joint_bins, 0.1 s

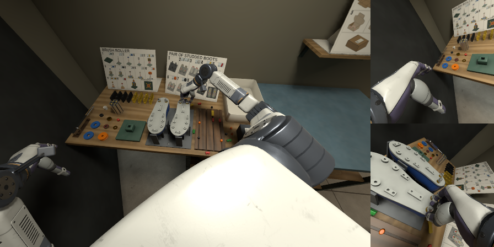R joints 17 53 -7 89 77 -73 -42, 531 -412 131, -1 -2 -100, 72 69 -2, 11, tips 15 29 124, 15 65 126, 6 44 72, -10 41 65, -22 39 59. L joints 19 18 -10 135 12 -102 28, 497 197 253, 18 -9 -98, -98 -8 -18, 96, tips 15 12 123, 21 -106 124, 4 -106 125, -13 -107 122, -28 -104 102. Torso joints 819. Base. Head -40 54. Camera 106 -47 672, 45 -37 -81, -64 -77 0

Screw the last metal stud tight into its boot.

146 124 117 109 136 106 90 28 128 128 128 128 128 128 128 128 128 128 128 128 128 128 128 128 128 128 128 128 128 128 255 128 128 128 128 128 128 128 128 128 128 128 128 128 128 128 128 128 128 128 128 128
